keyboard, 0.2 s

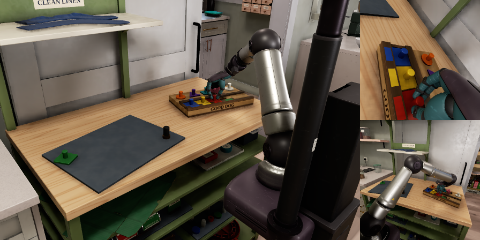R 178 562 1367, -3 100 2, -96 -3 29, 10, tips 15 35 124, 24 60 125, 7 59 125, -10 43 56, -22 41 51. Base. Camera 625, 1 45 89, 100 -2 0

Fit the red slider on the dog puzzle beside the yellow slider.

> s1 z6 thumb 0 -5 1 index 0 4 0 middle 0 4 1
